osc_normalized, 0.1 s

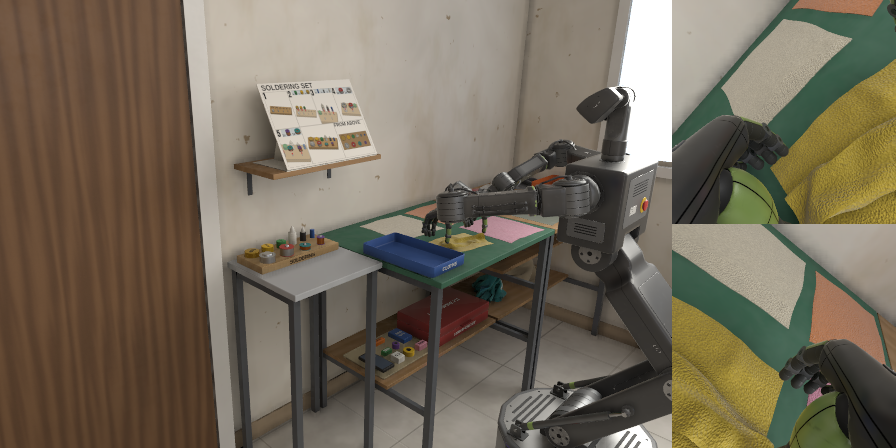R 519 -101 49, 0 -1 -100, 98 -18 0, 70, tips 15 4 125, 21 89 125, 4 89 125, -13 90 121, -27 91 108. L 550 93 49, 1 1 -100, -97 26 -1, 70, tips 15 -4 125, 21 -89 126, 4 -89 125, -13 -90 121, -28 -92 108. Base. Camera -538 1677 711, 68 -66 -31, -69 -72 0

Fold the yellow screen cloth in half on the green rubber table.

[-0.001, 0.002, 0.002, 0.000, 0.000, 0.000, -0.46, 0.000, 0.000, 0.000, 0.000, 0.000, 0.000, 0.000, 0.000, 0.000, 0.000, 0.000, 0.000, 0.000, 0.000, 0.000, 0.000, 0.000, 0.000, 0.000, 0.000, 0.000, -0.47, 0.000, 0.000, 0.000, 0.000, 0.000, 0.000, 0.000, 0.000, 0.000, 0.000, 0.000, 0.000, 0.000, 0.000, 0.000, 0.000, 0.000, 0.000]
